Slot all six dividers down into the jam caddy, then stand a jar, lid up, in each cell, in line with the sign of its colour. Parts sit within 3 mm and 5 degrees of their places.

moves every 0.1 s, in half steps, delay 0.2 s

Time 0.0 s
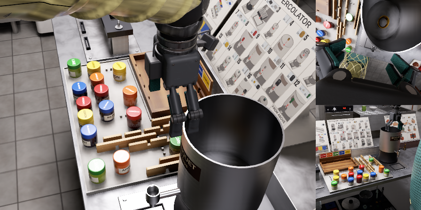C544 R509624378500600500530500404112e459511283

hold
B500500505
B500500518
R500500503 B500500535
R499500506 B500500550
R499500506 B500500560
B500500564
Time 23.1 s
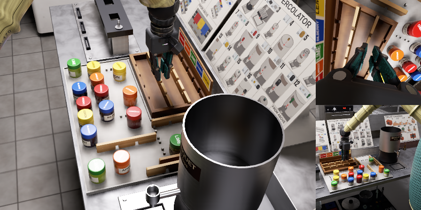C544 R504682476499600503410500456016e466541397

R479500456506462505500
R479500456506464505500
R479500456505464506500e548492441
R479500453505464506500
R481500454505464506500
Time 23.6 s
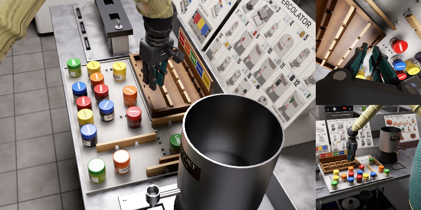C544 R499682464492599508430500428016e477536382

R481498454503464508500
R479498456503464508500
R481500454503464508500
R479500453502464509500e547514442
R479500453502464509500e545518443
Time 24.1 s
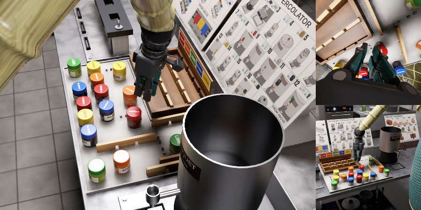C544 R494682453485598508456500410016e487536367

R481500454502464509500
R479500456502464509500
R479500456500464510500
R479502453499464508500
R481504454499466508500
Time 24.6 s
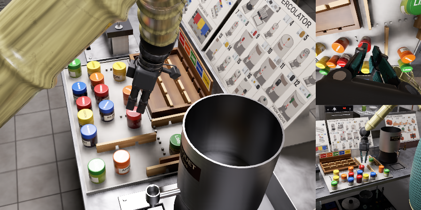C544 R488682439474596502492500400016e498540353

R480510457499466508500e527524470
R481518462498470507500e526526478
R487528470499476506500e521526492
R489532476498480504500e517524502
R492530483498488504500
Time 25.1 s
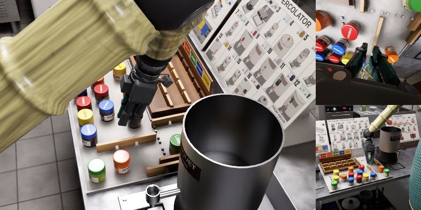C544 R483685428469595494519500402016e504546346

R497524492498494501500
R499516496
R498506501
R498502501
hold
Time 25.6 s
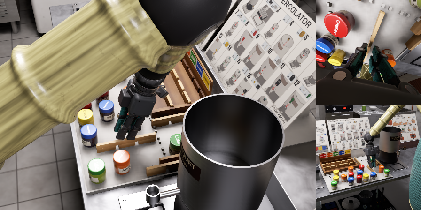C544 R482691425468594490528500404016e506549348

hold
hold
R500508500
R502516499
R502524499
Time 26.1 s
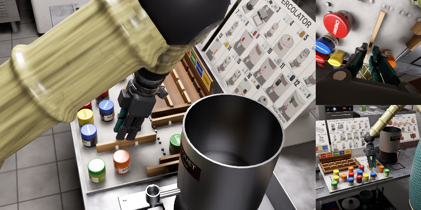C544 R482692425468594490528500404016e506550348

R500526500
R497516500
hold
R500498500
R500498500500500500484
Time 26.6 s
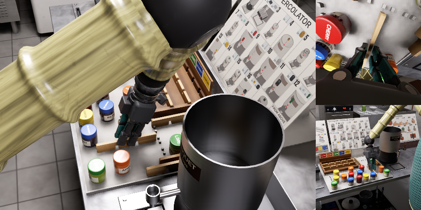C544 R482697425468594490528500404016e507552350

R500500500
hold
hold
hold
hold
R500486500
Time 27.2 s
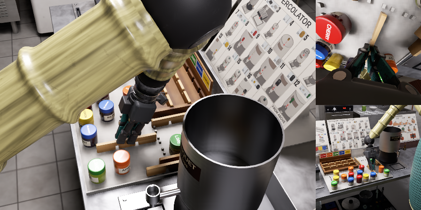C544 R482697425467594490527500404007e507552350

R500468500
R498438501e490470467
R500418503e487462460
R506422515
R510440533
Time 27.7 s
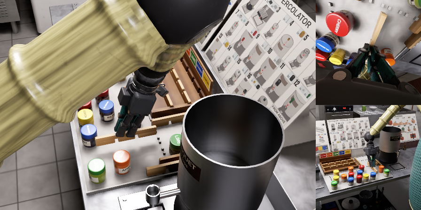C544 R483685425468594491527500404007e504546344

R519468558
R528488577
R532498589e506536558
R534500597
R535502599
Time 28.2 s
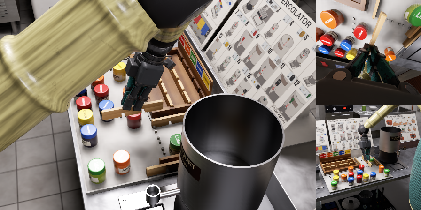C544 R488676442467594490528499404007e503547353

R535502599
R535500599e495546566
R535500599
R536502598
R535502599
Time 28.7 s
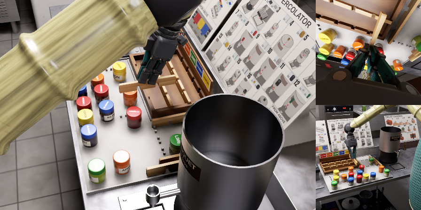C544 R498676469467594490528499404007e501559372

R531504594502500499500
R531506587e483564568
R528514574
R522522559
R513528540
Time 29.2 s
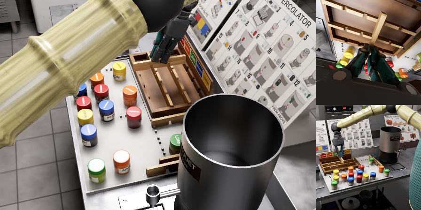C544 R507678493466594490528499404007e496576392

R508532524
R504530509
R502524503
R500516500
R500508500
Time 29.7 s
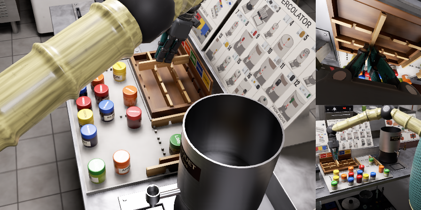C544 R509685499467594490528500404007e494585398

hold
R500500500
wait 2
R503502500
R504506502
R503512500
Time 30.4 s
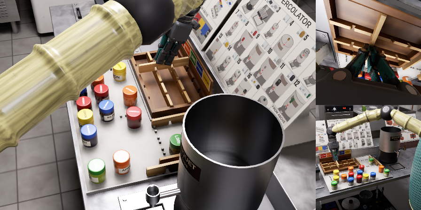C544 R509686500467594490528500404007e494586399

R500518500
R500526500
R500530500
R500528500
R500520500
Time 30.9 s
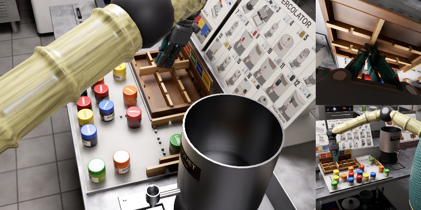C544 R509691500467594490528500404007e494589400

R500510500
hold
hold
R500502500500500500510
R500502500500500500509
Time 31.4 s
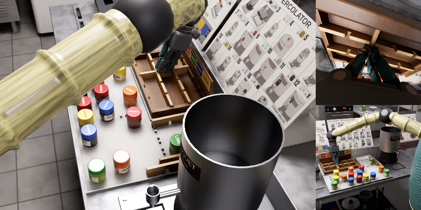C544 R509695500467594490528500404007e495591400

hold
hold
R497492500e505498494
R497478500
R500460497
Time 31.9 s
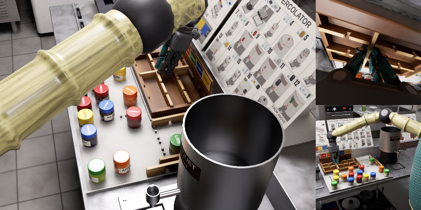C544 R509695500467594490528500404016e495591400

R501442494
R504442479
R507460457
R513480435500500500500
R517492417e535456431
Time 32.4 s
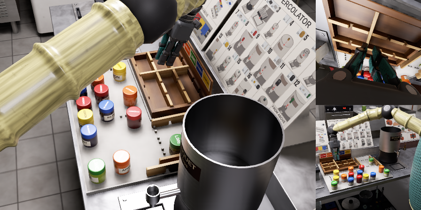C544 R510683495467594491528500404016e497581394

R517498407500498500500e538462421
R519498403e534462422
R519500403e529464423
R518502404e527468427
R517508412498498501500e523478435
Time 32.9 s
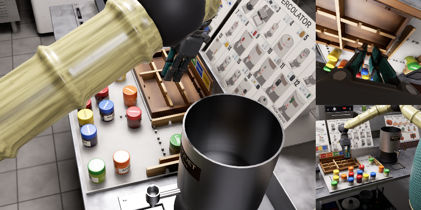C544 R515682470468594491528500404016e506569373

R515514426e519488446
R511524442
R509530458
R505530476
R502526489
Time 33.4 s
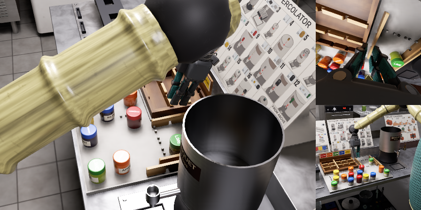C544 R519688451467594490529500404016e511566360

R501520494
R500512497
hold
hold
hold
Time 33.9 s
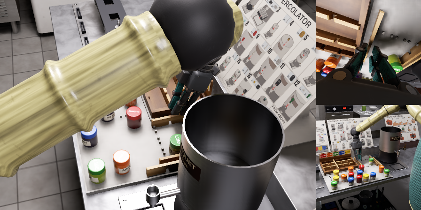C544 R519692449467594490529500404016e512568360

hold
R498508501
R500516503500498500500
R501524502
R500526500
R499516498e506512501
Re505506496
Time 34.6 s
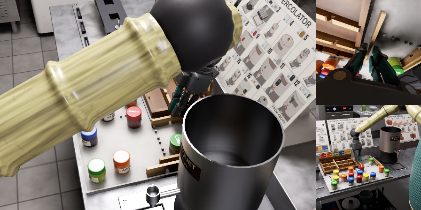C544 R520696450468594490530500405016e512571361

hold
R498500501500500500484
hold
hold
hold
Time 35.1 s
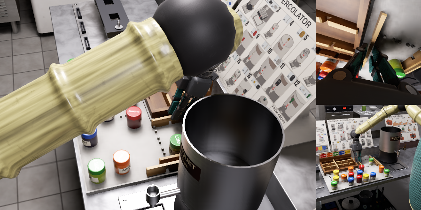C544 R519697450467594490530500405008e513571361

hold
hold
R500484500
R498466501
R494438509
R487420522e484462495
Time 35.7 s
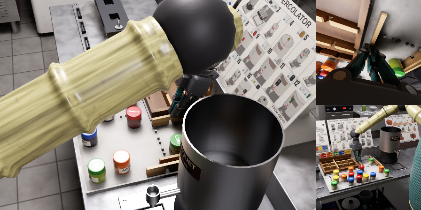C544 R519693450467594490530500405007e512569360

R479422546
R471440567500502500500
R468466587
R466488598e475522574
R469498601e476536578
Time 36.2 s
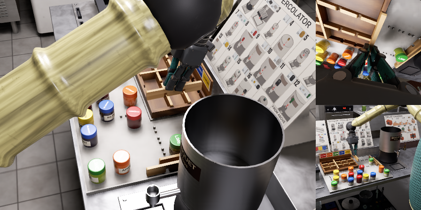C544 R513676464468594490529500404007e505562368

R476500601
R479500601503502500500
R482502602
R486504598502502499500
R492506592e464562575
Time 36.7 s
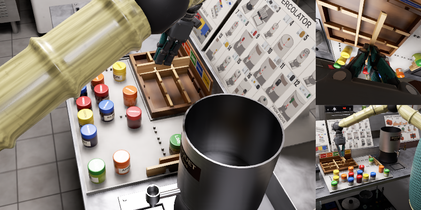C544 R507676492467594490529500404007e497574390

R493512578
R496522561
R500528543
R500532527
R501532512500502500500
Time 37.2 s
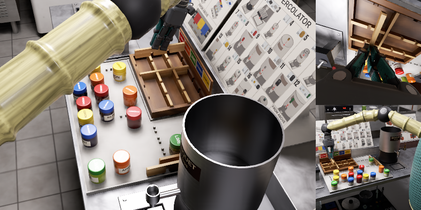C544 R505680511467594491528500404007e488590407

R501526504
R501514502
R500506500
hold
hold
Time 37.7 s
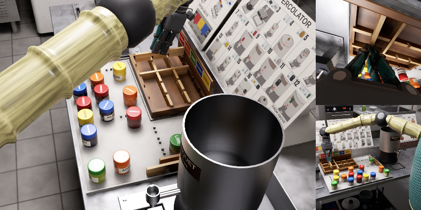C544 R505686513467594491527500404007e486595410

hold
R500502500
R500504500
R500512500
R500520500
R499528498
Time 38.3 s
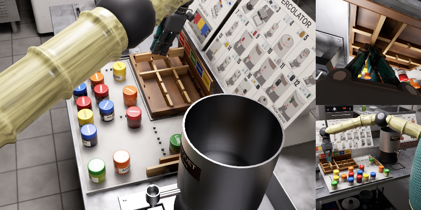C544 R505688513467594491527500404007e486596410

R499532498
R500528500
R500522500
R500512500
hold
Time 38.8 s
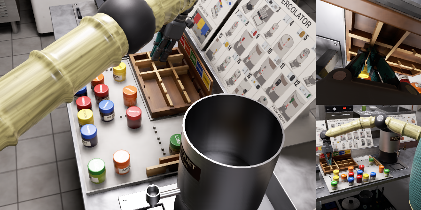C544 R505694513466594491527500404007e486601411

hold
R500504500499500498510
R500504500499500498509
R500502500
hold
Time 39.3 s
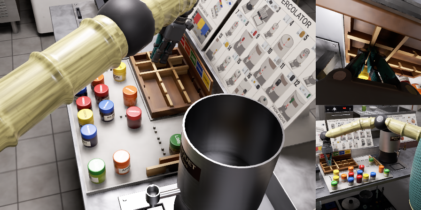C544 R505695513467594490527500404014e486601411

R498492501502500499500
R498476501
R498456491e511464482
R498438477
R499440456500500497500
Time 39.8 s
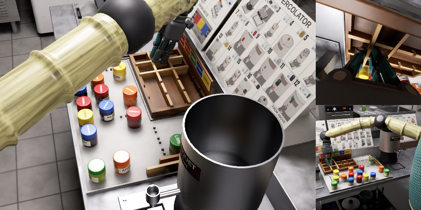C544 R505691512467594491528500404016e487597409

R495464431502500493500
R494484409501500492500
R493494395501500492500e536414415
R494498389501498492500
R494498389504498492500
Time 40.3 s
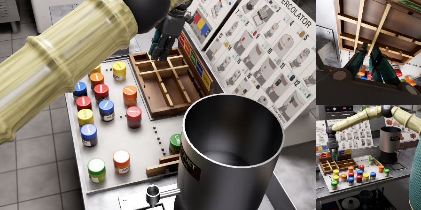C544 R504682496473596492527500404016e495572391

R492498390503500490500
R493498388501500492500
R493498388501500492500e507440422
R493500388501500492500e503444425
R494500389501498492500e495444431
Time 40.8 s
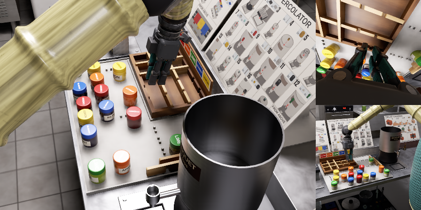C544 R502682465482598496528501404016e499552369

R494498389501498492500e491444432
R492498390501500492500e488446434
R493498388500500490500e483448438
R494500392500500490500
R493504395501500492500
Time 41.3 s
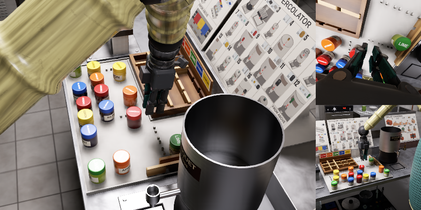C544 R501682434490599498528501404016e496537350

R492508400501500492500
R492516410500500493500
R494526429501498494500e487484490
R497536450499498496500e496498505
R499536466
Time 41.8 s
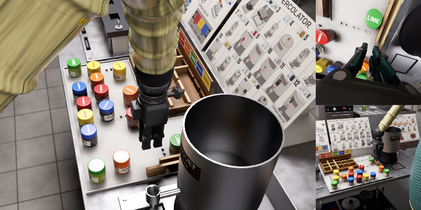C544 R499686406499600501529501404016e490527340

R498530481499500498500
R498522491
R500514497
hold
hold
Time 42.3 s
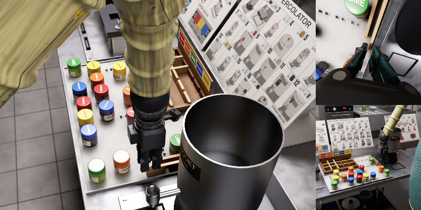C544 R498693401500600500529500404016e490529345

R498500501
hold
hold
hold
R500502500
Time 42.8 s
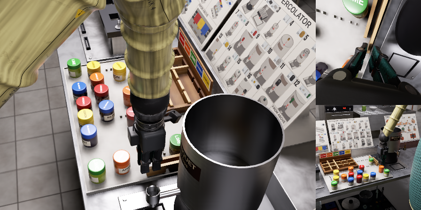C544 R499693401500600500529500404016e490529345

R498508501
R498514501
R500516500
R500512500
R498508501
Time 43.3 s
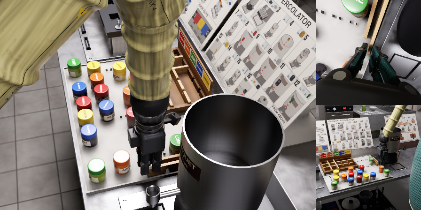C544 R499697401500600500529500404016e490530348

hold
hold
R499500498500502500484
hold
hold
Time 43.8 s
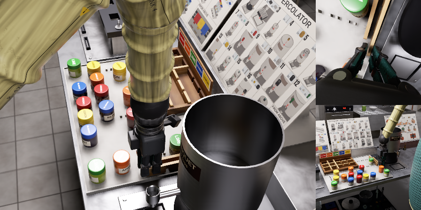C544 R498697401500600500528500404007e490531349

hold
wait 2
R500482500
R501462502
R498434504e488470441
R498416511e484464429
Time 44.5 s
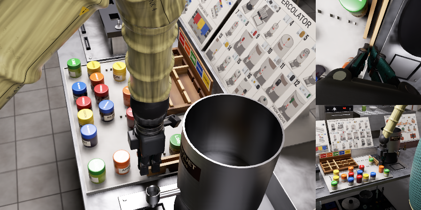C544 R499695401500600500528500404007e489528346

R500422533e485474454
R501444557e494490492
R501472584e500508533
R501490604e504520562
R499500611e504528575
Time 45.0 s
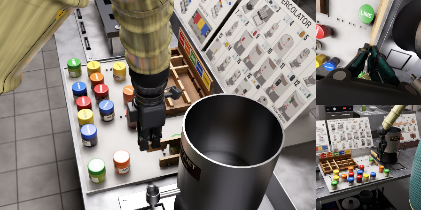C544 R498677410500600500528500404007e487523340

R500500613502500499500e503530573
R499500611e500532573
R500500610e499532571
R501502607e499536571
R502504602502502499500e496536568
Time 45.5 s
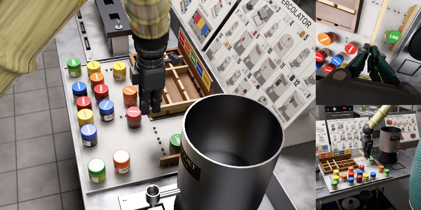C544 R498676443500600499528499404007e487532360

R499510588e494536562
R499518571e497534552
R500528550
R503532530
R501530514
